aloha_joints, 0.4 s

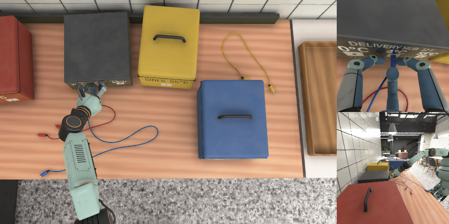R joints -45 74 36 121 -36 -8, 653 526 49, 73 10 -67, 7 -99 -8, 28, tips 0 -27 142, 16 8 144, 18 -11 95. Torso joints 280. Base. Camera 488 164 1192, 17 6 -98, 41 -91 2
[-0.784, 1.299, 0.630, 2.119, -0.628, -0.145, 0.20, 0.000, -0.027, 0.142, 0.016, 0.008, 0.144, 0.018, -0.011, 0.095, 0.280, 0.000, 0.000, 0.000]

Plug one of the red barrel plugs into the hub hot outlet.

[-0.784, 1.300, 0.629, 2.119, -0.628, -0.145, 0.21, 0.000, -0.025, 0.141, 0.020, 0.013, 0.147, 0.018, -0.011, 0.096, 0.280, 0.000, 0.000, 0.000]
